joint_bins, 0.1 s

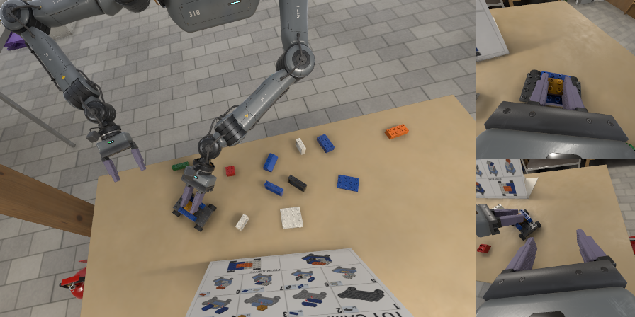R joints 42 93 -73 123 -4 -20 -94, 496 -395 139, 80 17 -57, 21 -98 0, 80. L joints 55 -3 -78 61 -14 -31 -115, 625 -226 66, 62 -56 -56, -67 -75 0, 30. Torso joints 337. Camera 899 2 785, -49 -5 -87, 17 97 -15

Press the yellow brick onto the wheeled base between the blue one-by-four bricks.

128 128 128 128 128 128 128 216 128 128 128 128 128 128 128 0 128
